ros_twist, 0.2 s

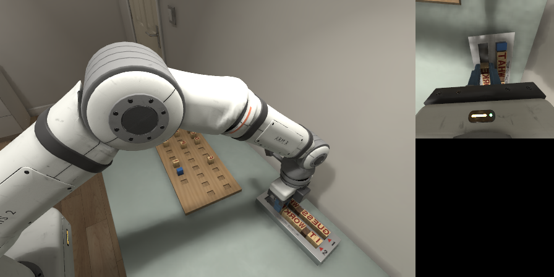R 712 -96 890, 1 0 -100, 100 8 1, 19. Base. Camera 360 -267 1417, 39 65 -65, 87 -50 1

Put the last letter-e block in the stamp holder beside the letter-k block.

twist: {linear: {x: 0.002, y: -0.010, z: -0.023}, angular: {x: 0.00, y: 0.00, z: 0.00}}
gripper: {position: 0.009}
cmd_vel: {linear: {x: 0.000, y: 0.000}, angular: {z: 0.00}}
